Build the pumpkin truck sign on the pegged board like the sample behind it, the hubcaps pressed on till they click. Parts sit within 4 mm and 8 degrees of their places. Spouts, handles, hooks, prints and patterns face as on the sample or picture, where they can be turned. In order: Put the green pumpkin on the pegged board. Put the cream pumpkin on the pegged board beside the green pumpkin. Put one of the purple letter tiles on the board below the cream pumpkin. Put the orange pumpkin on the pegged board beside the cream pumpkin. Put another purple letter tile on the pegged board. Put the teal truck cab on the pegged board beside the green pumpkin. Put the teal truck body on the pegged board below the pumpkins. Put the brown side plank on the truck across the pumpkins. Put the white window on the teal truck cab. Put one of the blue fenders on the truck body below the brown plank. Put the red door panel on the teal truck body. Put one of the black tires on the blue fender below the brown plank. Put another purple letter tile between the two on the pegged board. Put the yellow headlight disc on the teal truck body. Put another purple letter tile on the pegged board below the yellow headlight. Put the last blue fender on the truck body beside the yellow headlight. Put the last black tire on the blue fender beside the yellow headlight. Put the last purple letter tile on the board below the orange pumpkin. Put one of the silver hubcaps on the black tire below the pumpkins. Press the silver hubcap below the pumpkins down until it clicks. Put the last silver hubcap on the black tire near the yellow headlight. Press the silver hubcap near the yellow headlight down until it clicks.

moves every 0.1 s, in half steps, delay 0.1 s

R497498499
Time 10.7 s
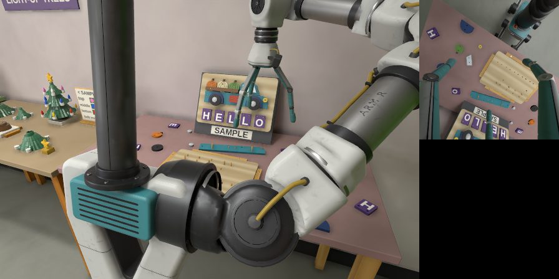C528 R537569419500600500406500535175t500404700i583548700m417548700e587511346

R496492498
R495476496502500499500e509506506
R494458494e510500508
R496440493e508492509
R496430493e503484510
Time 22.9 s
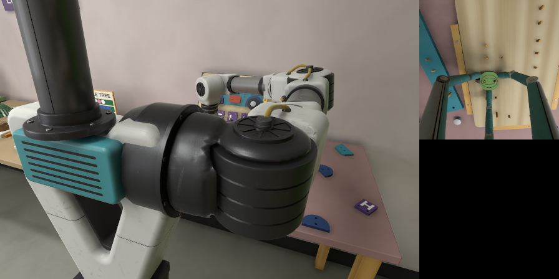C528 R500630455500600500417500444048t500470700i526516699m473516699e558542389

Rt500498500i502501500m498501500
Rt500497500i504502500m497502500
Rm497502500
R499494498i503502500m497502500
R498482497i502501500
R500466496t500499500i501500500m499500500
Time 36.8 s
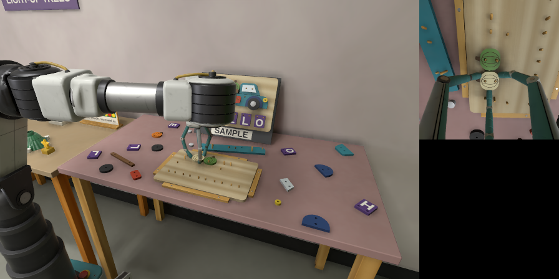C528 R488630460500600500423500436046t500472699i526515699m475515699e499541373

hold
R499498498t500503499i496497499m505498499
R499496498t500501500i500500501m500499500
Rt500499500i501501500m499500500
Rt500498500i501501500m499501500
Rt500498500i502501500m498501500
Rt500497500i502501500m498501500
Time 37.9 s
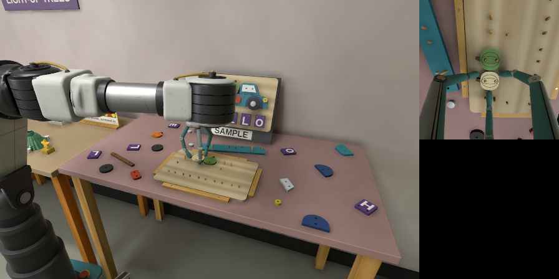C528 R488630460500600500423500436058t500465699i531518699m470518699e499541373

R497480499m499500500
R494460506
R485440525
R474428553500498500500
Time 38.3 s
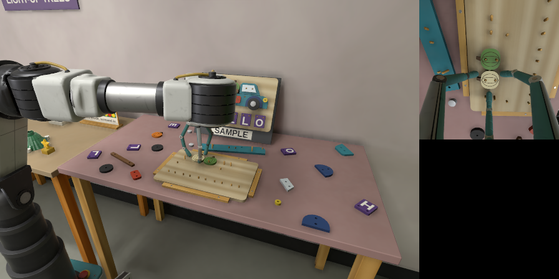C528 R488628460500600500423500436059t500464699i531518699m469518699e499541373

R460440585e509484588
R447460609e504478619
R442480624499498498500e498480632
R441490630501496497500e490482642
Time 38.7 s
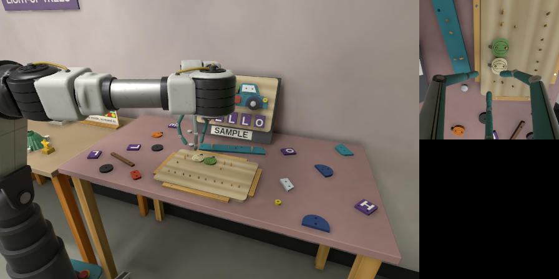C528 R483619471500600500424500435059t500464699i531518699m469518699e500539384

R439494631
R440496632502496499500
R438496633
R437496632
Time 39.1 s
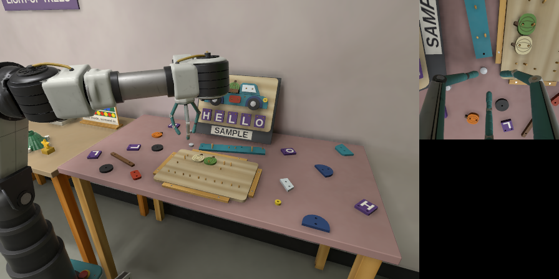C528 R474618492500600500425500434059t500464699i531518699m469518699e498536407

R437498632502498499500
R437498632502496499500
R439498631
R439498631
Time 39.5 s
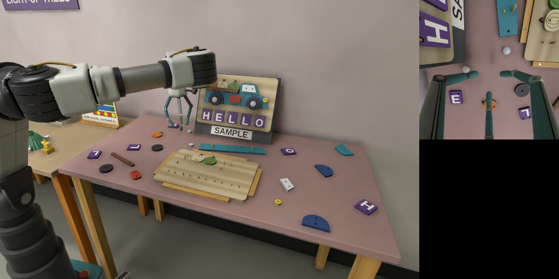C528 R465618514500600499426500433059t500464699i531518699m469518699e490535429

R438498629503498501500
R439502626503498501500
R445518613
R454534594502498499500
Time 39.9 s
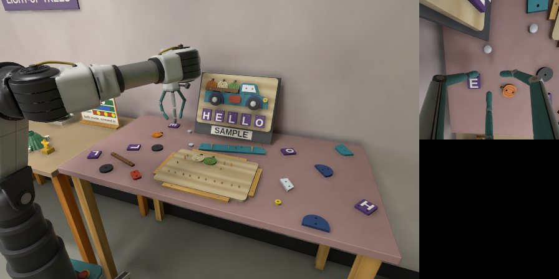C528 R455618535500600499427499432059t500464699i531518699m469518699e477536449

R469540561
R482540532
R494528513
R498518504
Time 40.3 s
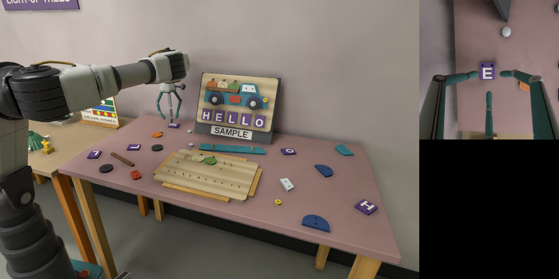C528 R449624547500600499428499431059t500464699i531518699m469518699e466541460

R497508499
hold
hold
hold
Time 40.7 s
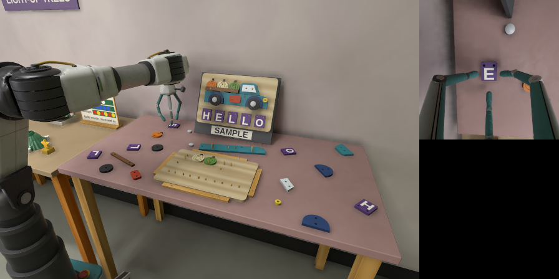C528 R449627548500600500428500431059t500464699i531518699m469518699e465542461

R501510497
R501522497
R501530497
R499530498
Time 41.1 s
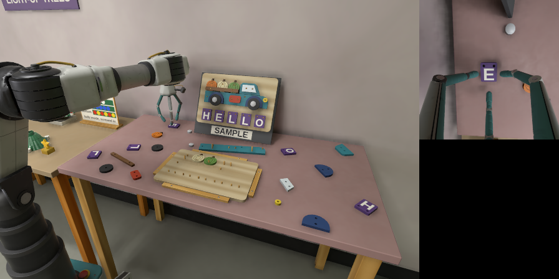C528 R449628548500600500428500431059t500464699i531518699m469518699e465543461

R499522498
R499514498
hold
R496502498
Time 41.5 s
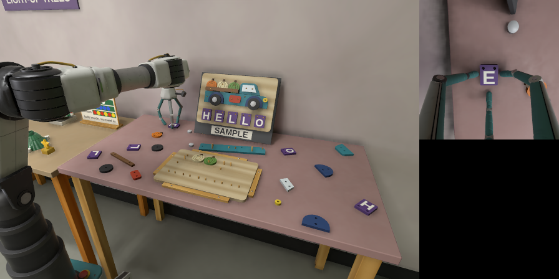C528 R450633548500600500428500431059t500464699i531518699m469518699e465545461

hold
Ri501500500
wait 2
Rt500505500i495497500m504498500
Rt500511500i491495500m509495500
Rt500510500i490494500m509495500
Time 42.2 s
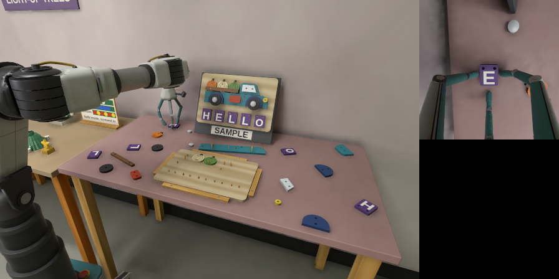C528 R450633548500600500428500431058t500465699i531518699m469517699e465545461

Rt500502499i496497499m504498499
Rt500501499i496497499
hold
Rt500505499i493495499m503499500
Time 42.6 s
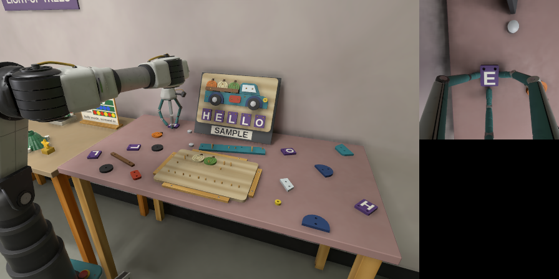C528 R450633548500600500428500431046t500470699i527516699m477513698e465545461

hold
hold
hold
R496480498
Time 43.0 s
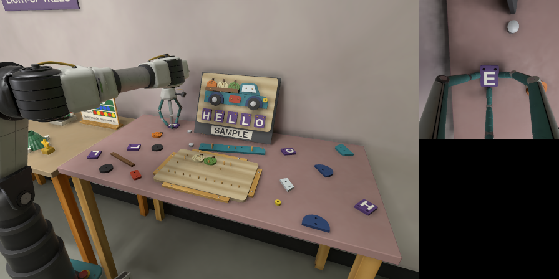C528 R450633548500600500428500431043t500471699i527516699m480512698e465545461

R499458494503496501500
R503428475503484501500i496494499e528458476
R510410447500470500500e548450452
R516422411500460500500e572456426
